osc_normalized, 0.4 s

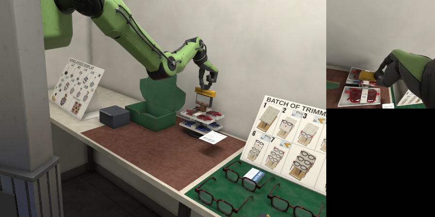R 639 -449 252, 1 0 -100, 69 -73 1, 14, tips 11 26 125, 18 66 126, 6 45 69, -10 42 62. Base. Camera -637 -585 578, 91 24 -34, 28 -96 7

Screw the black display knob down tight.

[0.000, 0.000, 0.000, 0.000, 0.000, 0.000, 0.60, -0.059, -0.080, 0.009, 0.039, 0.074, 0.008, 0.000, 0.000, 0.000, 0.000, 0.000, 0.000, 0.000, 0.000, 0.000]
